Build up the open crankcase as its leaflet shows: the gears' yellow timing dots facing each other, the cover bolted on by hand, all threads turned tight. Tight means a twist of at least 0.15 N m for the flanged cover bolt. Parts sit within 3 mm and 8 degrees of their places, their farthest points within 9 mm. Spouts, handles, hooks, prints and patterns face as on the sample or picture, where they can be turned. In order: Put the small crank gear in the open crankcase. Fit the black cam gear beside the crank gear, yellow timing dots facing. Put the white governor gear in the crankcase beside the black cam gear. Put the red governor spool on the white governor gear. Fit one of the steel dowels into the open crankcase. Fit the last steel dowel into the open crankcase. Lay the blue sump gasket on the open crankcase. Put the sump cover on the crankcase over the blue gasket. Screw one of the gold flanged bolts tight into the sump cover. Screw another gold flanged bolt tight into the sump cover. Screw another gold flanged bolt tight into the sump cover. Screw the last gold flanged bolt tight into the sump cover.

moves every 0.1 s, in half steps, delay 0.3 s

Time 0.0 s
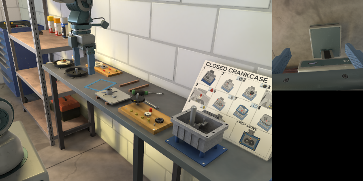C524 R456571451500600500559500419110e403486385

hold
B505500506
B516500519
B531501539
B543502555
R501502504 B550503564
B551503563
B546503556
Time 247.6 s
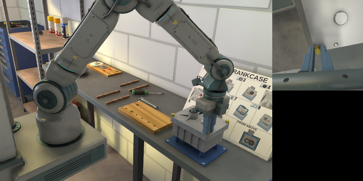C524 R566614417500600500594500535012e494504416

R500504500502612499500
R500504500500612500500
R500502500500612500500
R500502500500614500500
R500502500500614500500
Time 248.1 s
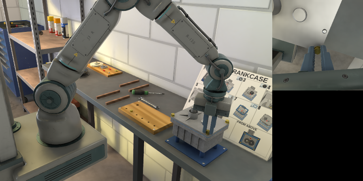C524 R566614417501600500579499439012e494504424

R500502500500612500500
R500502500502612499500
R500502500502612499500
R500502500500612500500
R500502500500610500500e505512540
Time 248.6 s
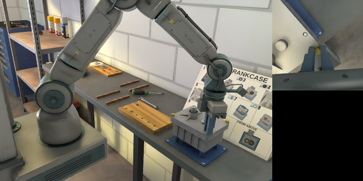C524 R566614417501600500490500401012e495505432

R500502500502610499500
R500502500502612499500
R500502500500612500500
R500502500500612500500
R500502500502612499500
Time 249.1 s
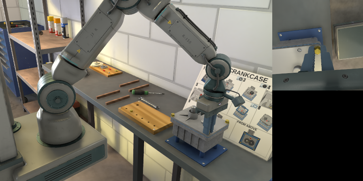C524 R566614417500600500410500456012e496508442

R500502500502612499500
R500502500500610500500
R500502500500610500500
R500502500500612500500
R500502500500604500500
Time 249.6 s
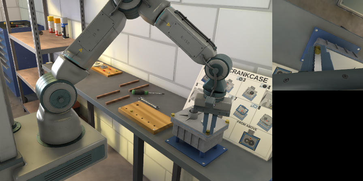C524 R566614417500600500415500553012e497512451

R500502500500566500500
hold
R500502500500504500500
hold
hold
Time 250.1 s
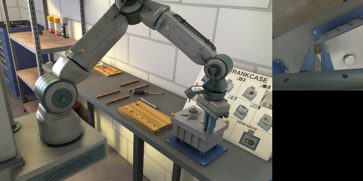C524 R566614417500600500469500595012e498517458

R500502500500500500510
hold
hold
hold
R500500500500492500500
R500500500500454500500
